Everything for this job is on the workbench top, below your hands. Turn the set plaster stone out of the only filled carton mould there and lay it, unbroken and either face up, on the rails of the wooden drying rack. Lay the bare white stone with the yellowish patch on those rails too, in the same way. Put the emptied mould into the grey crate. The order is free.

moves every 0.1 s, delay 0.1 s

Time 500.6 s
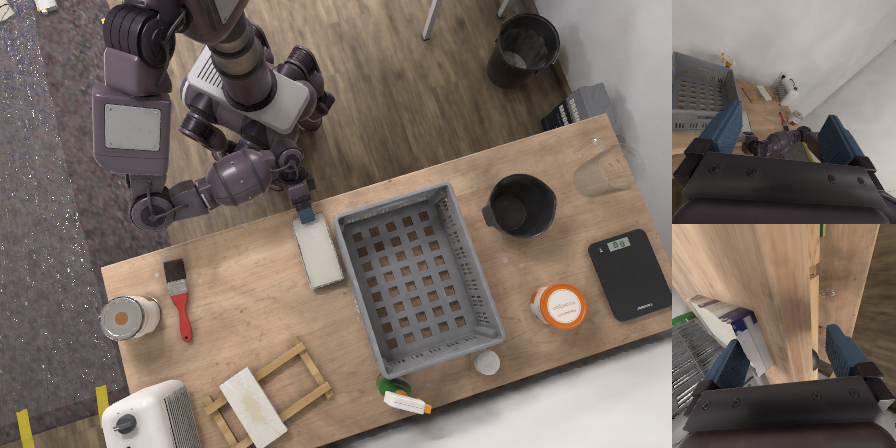C582 R480808307520575437477566572094e393760299 L516665378479507402410459517094e552733466

R491502527
R491502527
R492502526
R493502524
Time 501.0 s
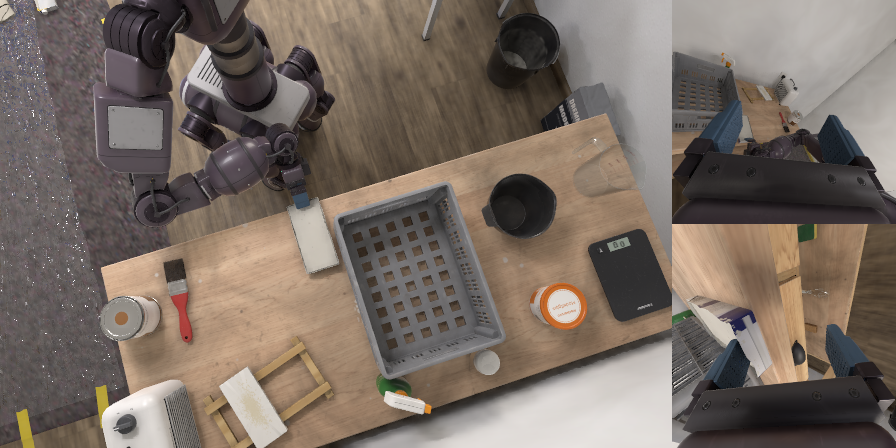C582 R477808318520575438477566572094e393764302 L516665378479507402410459517094e553733466

R494502519
R496502511
hold
hold
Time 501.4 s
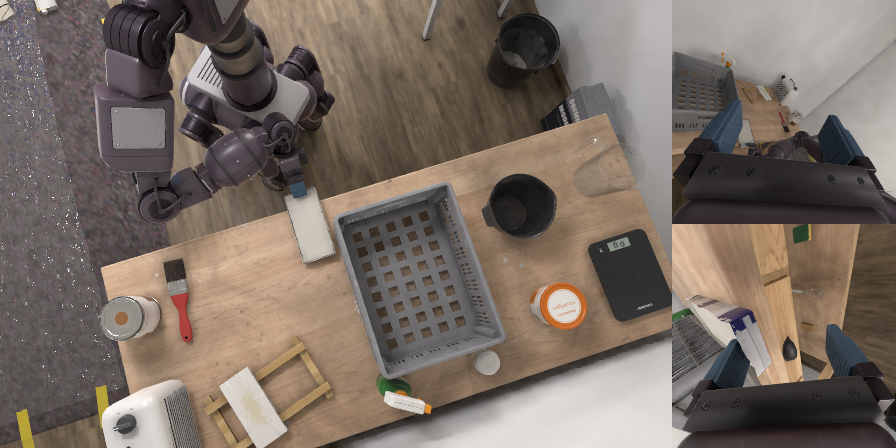C582 R475807324520576438477565572094e393767305 L516665378479507402410459517094e553733466

R499499501498500500500
R499496500494500499496
R500492497490500497500e504497498
R499492495486500496492e504497497
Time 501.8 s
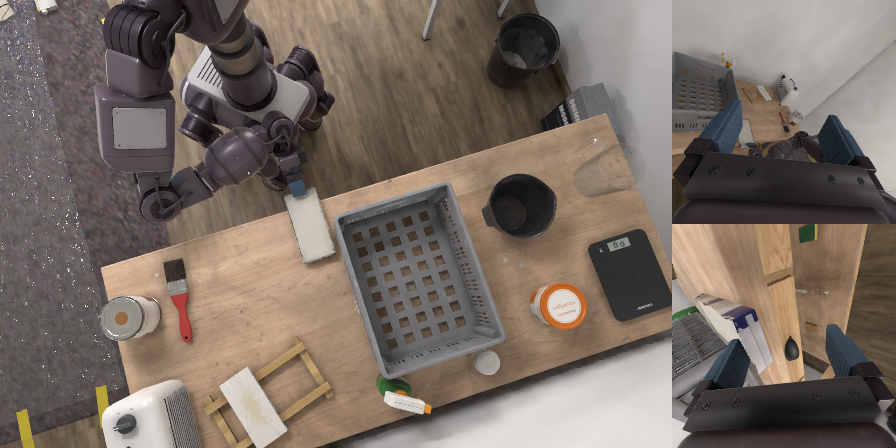C582 R475806324521571433478570568094e394767305 L516665378479507402410459517094e553733466

R498494492484500495500
R497497490484501495492
R497498488483501495492
R497499489483501495492e496504504
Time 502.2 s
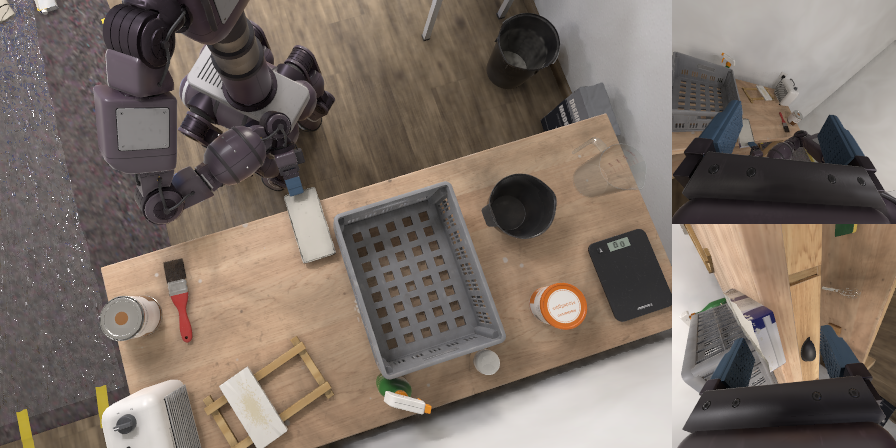C582 R474804320525553419484585550078e395767304 L516665378479507402410459517094e552733466

R496499489483500495492e492508509
R496499490483500495492e489510512
R497498491483500495492e490510513
R498497492483501495492e492510513
